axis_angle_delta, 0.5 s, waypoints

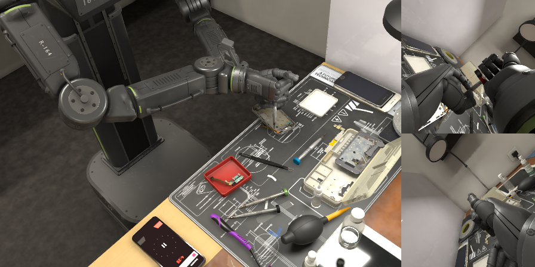R 549 163 163, 40 92 -2, 92 -40 1, 0, tips 46 84 65, 19 39 47, 4 38 45, -11 35 39, -24 37 54. L 535 108 87, 76 -65 0, -65 -76 0, 0, tips 15 -29 91, 16 -45 92, 5 -38 52, -8 -35 47, -18 -35 43. Base. Camera 937 -415 763, -53 39 -75, 69 72 -11

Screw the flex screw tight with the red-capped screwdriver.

right position: 0.0 0.1 0.0; rotation: 0.99 -0.11 -0.10 0.1; thumb: 0.1 0.0 0.1; index: 0.0 0.2 -0.1; middle: 0.0 0.2 -0.1; ring: 0.0 0.1 -0.1; little: 0.0 0.1 -0.1
left position: -0.1 -0.3 -0.2; rotation: 0.00 0.00 -1.00 17.0; gripper: 0.0; thumb: 0.1 -0.7 -0.3; index: 0.2 0.8 -0.5; middle: 0.0 0.0 0.0; ring: 0.0 0.1 0.0; little: 0.0 0.0 0.0
base: 0.0 0.0 0.0
